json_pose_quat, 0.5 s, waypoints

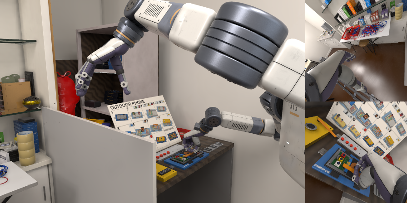R 301 -555 850, 0 0 -100, 72 -69 0, 0, tips 17 40 107, 19 52 108, 7 43 74, -10 40 66, -21 39 59. L 618 -93 1225, 0 0 -100, -100 0 0, 96, tips 15 12 123, 21 -106 124, 4 -106 125, -13 -107 122, -28 -104 102. Base. Camera 498 531 1311, -1 -98 -18, -100 1 -1
{"right": {"position": [0.301, -0.555, 0.850], "rotation": [0.000, -0.920, -0.392, -0.001], "gripper": 0.000, "thumb": [0.017, 0.040, 0.107], "index": [0.019, 0.052, 0.108], "middle": [0.007, 0.043, 0.074], "ring": [-0.010, 0.040, 0.066], "little": [-0.021, 0.039, 0.059]}, "left": {"position": [0.618, -0.093, 1.225], "rotation": [0.000, 0.707, -0.707, 0.000], "gripper": 0.096, "thumb": [0.015, 0.012, 0.123], "index": [0.021, -0.106, 0.124], "middle": [0.004, -0.106, 0.125], "ring": [-0.013, -0.107, 0.122], "little": [-0.028, -0.104, 0.102]}, "base": [0.000, 0.000, 0.000]}

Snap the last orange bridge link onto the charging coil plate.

{"right": {"position": [0.301, -0.555, 0.858], "gripper": 0.005, "thumb": [0.018, 0.030, 0.106], "index": [0.018, 0.063, 0.108]}}
